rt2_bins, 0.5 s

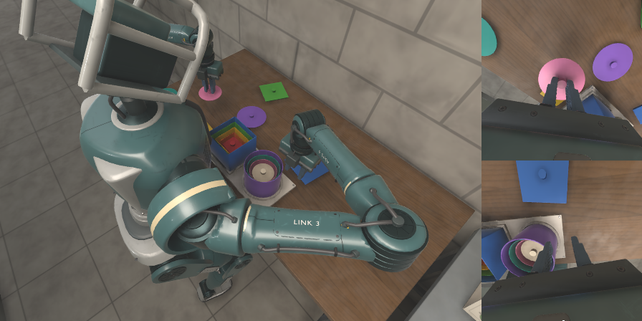R 366 -134 141, -1 1 -100, 28 -96 -1, 37. L 305 332 141, 1 1 -100, 63 -78 0, 17. Base. Camera 30 -425 811, 26 50 -83, 87 -49 -2

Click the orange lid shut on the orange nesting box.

0 186 58 110 128 127 159 169 128 32 142 128 129 96 227 128 128 128
